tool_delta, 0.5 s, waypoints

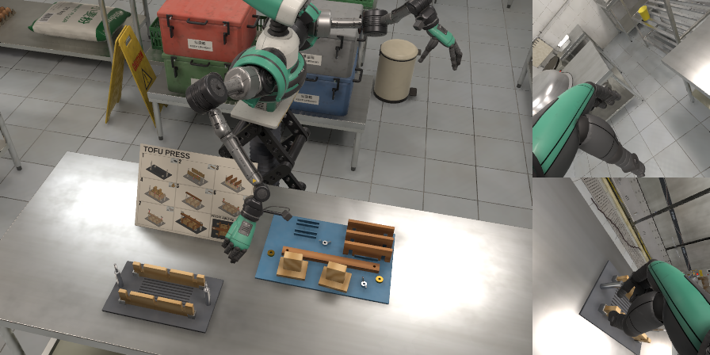R -90 1374 1094, -37 93 7, -22 -1 -98, 13, tips 15 27 124, 15 66 126, 6 44 74, -10 40 66, -22 39 59. L 601 1055 1685, 0 100 0, -93 0 36, 96, tips 15 12 123, 21 -106 124, 4 -106 125, -13 -107 122, -28 -104 102. Base. Camera 2330, 0 69 72, 100 -1 0

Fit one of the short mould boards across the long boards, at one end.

R650380448500496500499t500499500i500500500m500500500r500500500l500500500 L500500500 B500500500
